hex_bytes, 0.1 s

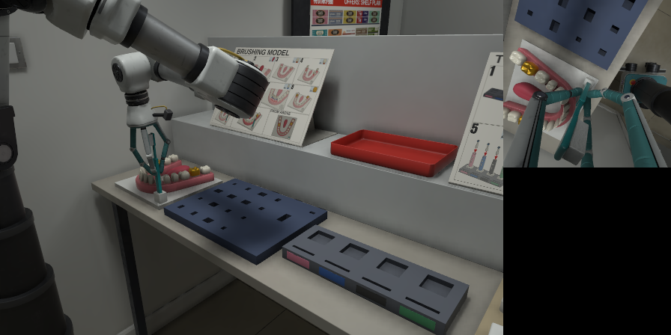R -290 379 985, 7 99 8, -72 11 -68, 5, tips 0 -16 201, 5 3 198, -5 3 198. Base. Camera 466, -1 36 93, 100 3 0

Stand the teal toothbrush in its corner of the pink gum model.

800800800800800800FFF800800800800800800800800800800800800
